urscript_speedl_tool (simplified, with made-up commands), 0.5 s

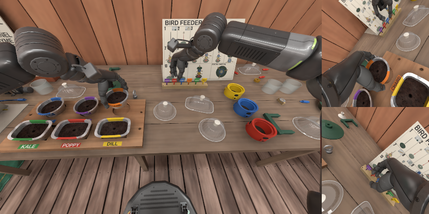R 75 294 428, -3 100 -3, -38 2 92, 21, tips 15 28 125, 23 65 126, 7 65 126, -10 40 66, -21 39 60. L -171 300 296, 3 100 -6, -44 -4 -90, 82, tips 15 3 124, 24 -96 125, 6 -92 125, -10 -43 56, -22 -42 51. Base. Camera 396, 1 77 63, 100 -1 0

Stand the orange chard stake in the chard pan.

right: speedl(in_tool([-0.153, 0.030, 0.011, -0.03, -0.04, 0.57]), a=5)
right: rq_move(198)
right: set_thumb([0.000, 0.000, 0.000])
right: set_index([0.000, 0.000, 0.000])
right: set_middle([0.000, 0.000, 0.000])
right: set_ring([0.000, 0.000, 0.000])
right: set_little([0.000, 0.000, 0.000])
left: speedl(in_tool([0.000, -0.001, -0.001, 0.00, 0.00, 0.00]), a=5)
left: rq_move(76)
left: set_thumb([0.000, 0.000, 0.000])
left: set_index([0.000, 0.000, 0.000])
left: set_middle([0.000, 0.000, 0.000])
left: set_ring([0.000, 0.000, 0.000])
left: set_little([0.000, 0.000, 0.000])
set_base([0.000, 0.000, 0.000])
